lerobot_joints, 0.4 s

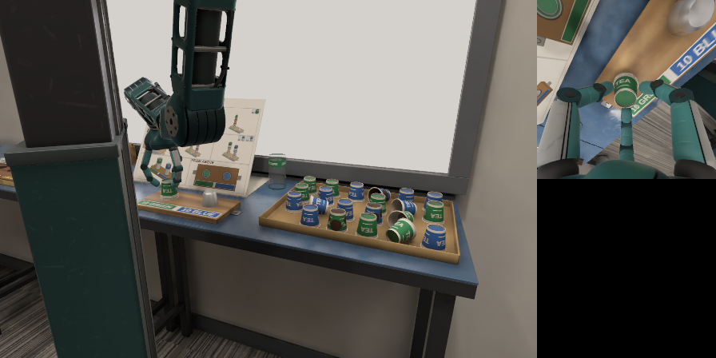R joints -109 10 94 -32 -79 -128, 3 394 66, 0 0 -100, -56 -83 0, 45, tips 0 -31 152, 26 15 152, -27 16 153. Torso joints 745. Base. Camera -27 -532 356, 31 90 -31, 94 -33 -1
{"j1.pos": -109.2, "j2.pos": 9.9, "j3.pos": 93.6, "j4.pos": -31.7, "j5.pos": -78.9, "j6.pos": -127.7, "grip.pos": 30, "thumb_x.pos": 0.0, "thumb_y.pos": -31.0, "thumb_z.pos": 152.2, "index_x.pos": 26.4, "index_y.pos": 15.2, "index_z.pos": 152.3, "middle_x.pos": -26.9, "middle_y.pos": 15.6, "middle_z.pos": 152.6, "t1.pos": 745.1, "forward.pos": 0.0, "left.pos": 0.0, "turn_left.pos": 0.0}

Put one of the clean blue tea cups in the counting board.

{"j1.pos": -105.5, "j2.pos": 7.1, "j3.pos": 105.3, "j4.pos": -31.4, "j5.pos": -86.6, "j6.pos": -131.8, "grip.pos": 31, "thumb_x.pos": 0.0, "thumb_y.pos": -30.7, "thumb_z.pos": 152.2, "index_x.pos": 26.8, "index_y.pos": 15.9, "index_z.pos": 152.3, "middle_x.pos": -26.8, "middle_y.pos": 16.2, "middle_z.pos": 152.6, "t1.pos": 745.1, "forward.pos": 0.2, "left.pos": 0.0, "turn_left.pos": 0.0}
